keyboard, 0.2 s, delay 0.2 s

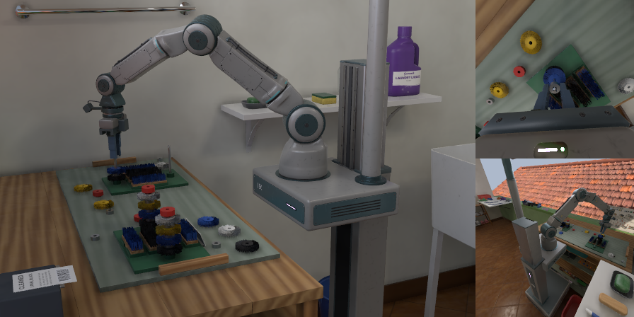R -398 462 1789, -1 100 2, 21 -1 98, 21. Base. Camera 1465, 0 26 97, 100 2 0

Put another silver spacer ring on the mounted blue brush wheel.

> d1 f5 z15
